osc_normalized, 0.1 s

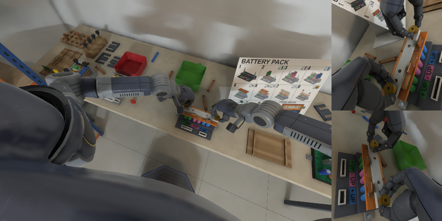R 449 -93 950, 0 -1 -100, 58 81 -1, 17, tips 12 30 124, 24 60 125, 6 63 125, -9 40 63, -21 39 57. L 453 71 948, 0 0 -100, -75 66 0, 16, tips 16 -30 124, 24 -63 126, 6 -60 124, -10 -40 63, -21 -39 57. Base. Head 22 62. Camera 94 25 1560, 43 17 -88, 37 -93 0

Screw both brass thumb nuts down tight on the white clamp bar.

[0.005, 0.000, -0.001, 0.002, -0.002, -0.177, 0.98, 0.009, 0.025, -0.018, -0.001, -0.010, -0.007, 0.000, -0.012, -0.012, 0.000, 0.000, 0.000, 0.000, 0.000, 0.000, 0.001, 0.004, 0.000, 0.001, -0.001, -0.182, 0.98, 0.000, -0.025, -0.008, 0.001, 0.019, -0.011, -0.003, 0.012, -0.005, 0.000, 0.000, 0.000, 0.000, 0.000, 0.000, 0.000, 0.000, 0.000, 0.000, 0.000]
